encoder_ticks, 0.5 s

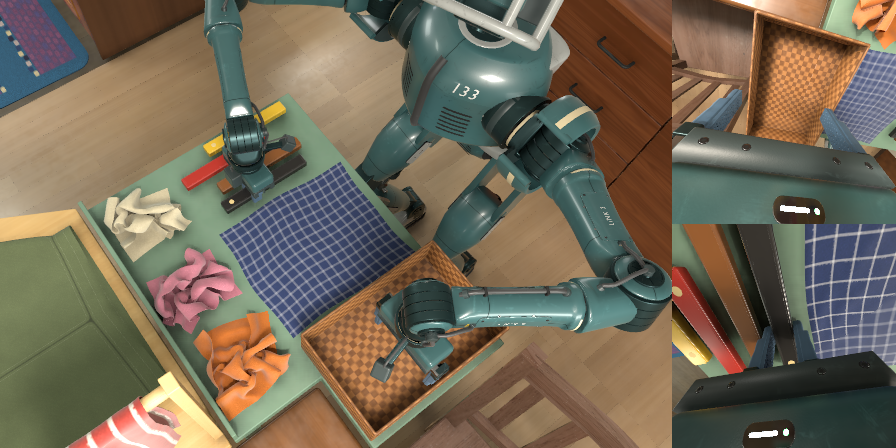R joints 96 36 -104 102 -87 78 -114, 454 -135 18, 0 0 -100, 1 100 0, 26. L joints 128 56 -114 93 111 -97 34, 460 328 205, 0 0 -100, 0 -100 0, 110. Torso joints 246. Base. Camera 734 437 1212, -28 -31 -91, -79 61 4
3142,2452,860,3205,1055,2940,746,26,3503,2689,746,3108,3306,945,2431,110,246,0,0,2048

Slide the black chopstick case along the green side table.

3142,2467,858,3250,1047,2938,777,23,3503,2689,746,3108,3305,945,2431,110,247,0,0,2048
